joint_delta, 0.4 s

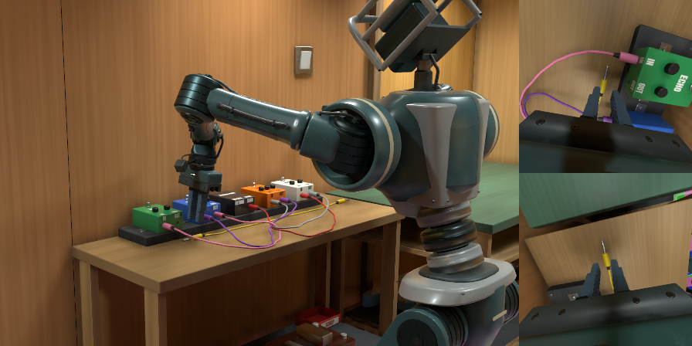R joints 105 52 -116 80 -84 79 -64, 525 -377 62, 0 -10 -100, -100 -1 0, 20. L joints 110 33 -125 88 -79 70 -41, 528 212 63, 7 11 -99, 100 -1 7, 20. Torso joints 365. Base. Camera -711 1244 465, 69 -70 -18, -71 -70 1

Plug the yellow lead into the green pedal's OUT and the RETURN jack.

R493502499506492486506500 L492498499497495494502500 B500500500
